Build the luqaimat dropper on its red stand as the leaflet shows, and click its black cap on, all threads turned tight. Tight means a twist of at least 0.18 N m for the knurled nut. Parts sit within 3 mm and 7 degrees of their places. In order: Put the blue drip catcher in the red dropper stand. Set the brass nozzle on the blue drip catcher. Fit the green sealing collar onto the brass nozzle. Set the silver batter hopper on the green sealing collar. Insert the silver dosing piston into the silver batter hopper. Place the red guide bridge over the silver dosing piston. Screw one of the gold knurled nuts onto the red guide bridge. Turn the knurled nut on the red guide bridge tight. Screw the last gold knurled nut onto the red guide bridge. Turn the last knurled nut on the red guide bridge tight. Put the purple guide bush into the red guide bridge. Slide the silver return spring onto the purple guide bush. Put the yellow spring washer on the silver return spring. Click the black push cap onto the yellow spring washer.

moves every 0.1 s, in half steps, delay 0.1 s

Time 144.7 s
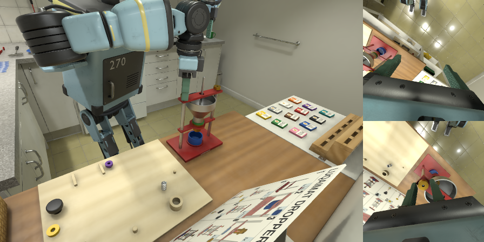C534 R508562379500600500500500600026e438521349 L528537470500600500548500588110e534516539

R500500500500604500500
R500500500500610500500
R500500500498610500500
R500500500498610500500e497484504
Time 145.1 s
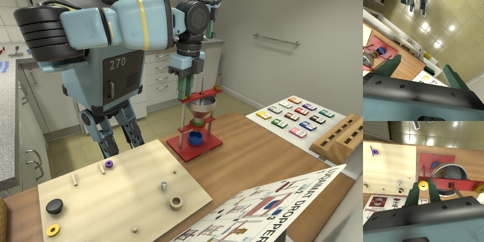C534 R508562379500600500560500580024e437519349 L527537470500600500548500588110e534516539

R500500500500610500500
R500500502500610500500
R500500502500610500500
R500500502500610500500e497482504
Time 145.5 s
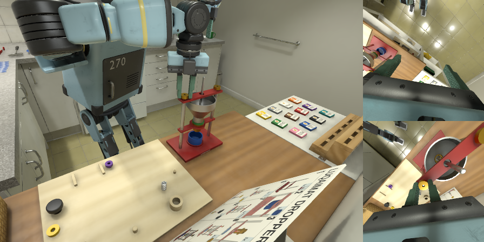C534 R508562379500600500600500499024e437517350 L528537470500600500548500588110e534516539

R500500502500610500500
R500500502500610500500
R500500502500610500500
R500500502500610500500e501480508
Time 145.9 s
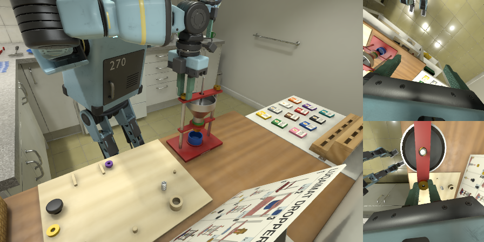C534 R508562379500600500574500433024e436513350 L528537470500600500548500588110e534517539

R500500502500610502500
R500500502500610502500
R500500502500610500500
R500500502498610500500
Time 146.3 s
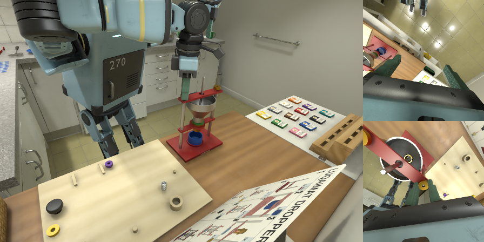C534 R508562379500600500491500400024e436510352 L527537470500600500548500588110e534516539

R500500502498610502500e498478510
R500500502500610502500
R500500502500610502500
R500500502500610502500
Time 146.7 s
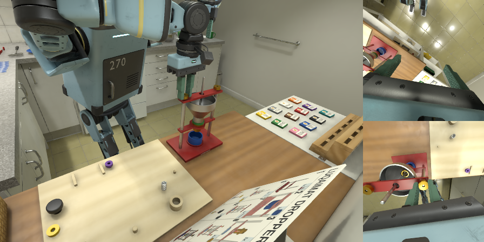C534 R508562379500600500420500440024e435506353 L527537470500600500548500588110e534517539

R500500502500610502500e498474514
R500500502500608502500
R500500502500588502500
R500500502500566502500
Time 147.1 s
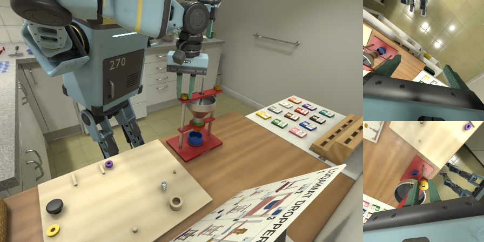C534 R508562379500600500400500507024e434501356 L527537470500600500548500588110e534516539

R500500502500558502500
R500500502500556502500
R500500502500554502500
R500500502500554500500
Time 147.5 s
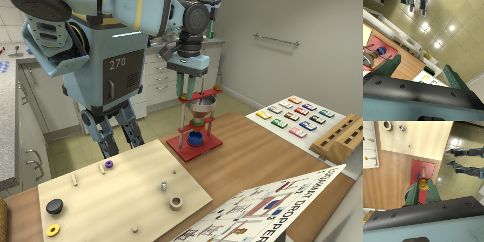C534 R508562379500600500415500552024e434499357 L527537470500600500548500588110e534516539

R500500502500554500500
R500500500500490500500
hold
hold
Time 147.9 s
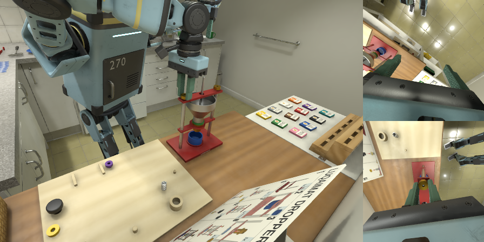C534 R508562379500600500425500566024e434498358 L528537470500600500548500588110e534516539

hold
hold
R500500500500508500500
R500500500500516500500
R500500500500520500500
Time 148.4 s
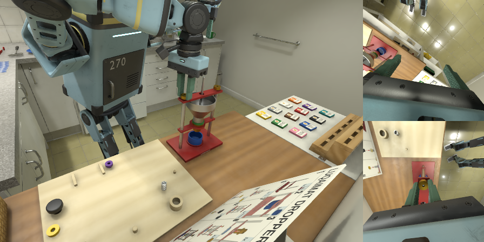C534 R508562379500600500424500565024e435499357 L528537470500600500548500588110e534516539

R500500500500520500500
R500500500500514500500
hold
hold
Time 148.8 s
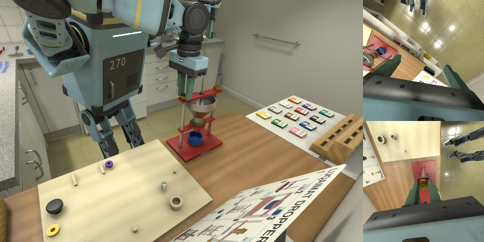C534 R508562379500600500433500574024e434498358 L528537470500600500548500588110e534516539

R498500500500502500521
hold
hold
R500500500500502500500
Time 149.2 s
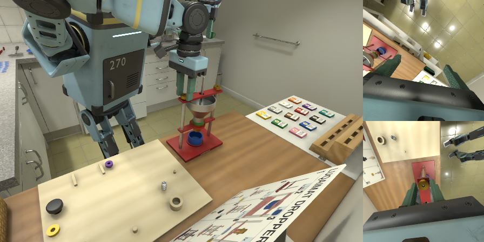C534 R508562379500600500434500575033e434498358 L528537470500600500548500588110e534516539

R502496500
R502482500500496500500
R500468500500490500500
R498468498500482500500
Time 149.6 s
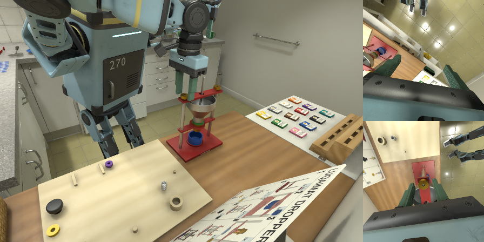C534 R508561379500600500433500575045e434497358 L528537470500600500548500588110e534516539

R495476495500472500500
R491486491500466500500
R488494486500464500500
R483504481500462500500
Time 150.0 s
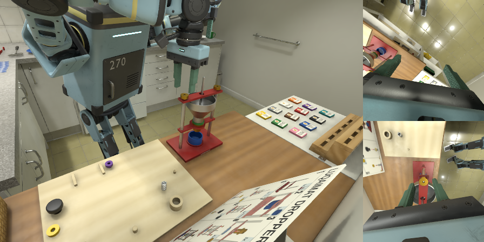C534 R507555378500600500420501560045e432497357 L528537470500600500548500588110e534516539

R477512478500462500500
R475518476500462500500
R475522476500464500500e475512480
R476522474500464500500
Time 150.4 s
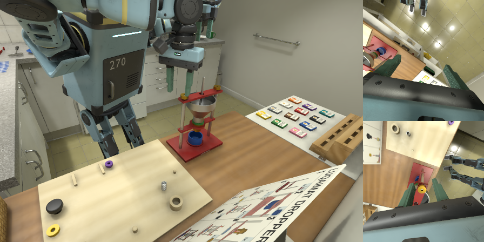C534 R503557374500600500406501535045e428500353 L527537470500600500548500588110e534516539

R477520476500462500500
R477520476500462500500
R475522476500464500500
R475522476500464500500
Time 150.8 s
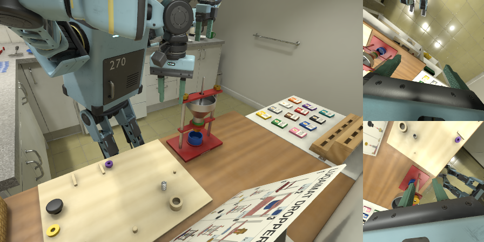C534 R498562368500600500400500507045e423503348 L528537470500600500548500588110e534516539

R475522478500462500500
R473520478500462500500
R473520480500462500500
R473522482500464500500
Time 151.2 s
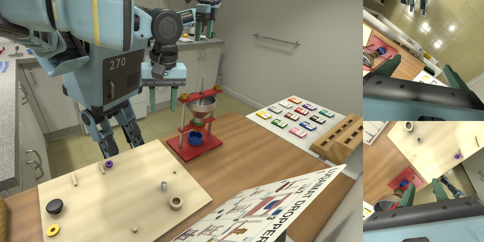C534 R493566363501600500402501482045e417508344 L528537470500600500548500588110e534516539

R473522482500464500500
R472520483500462500500e473512490
R472520485500462500500
R472520487500464500500
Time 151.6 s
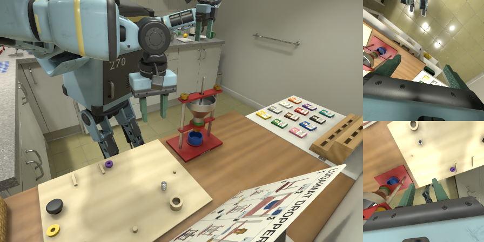C534 R486571359501600500412500452045e411512341 L527537470500600500548500588110e534516539

R470524487500464500500
R470520487500462500500
R469520489500462500497
R469520493500462500500
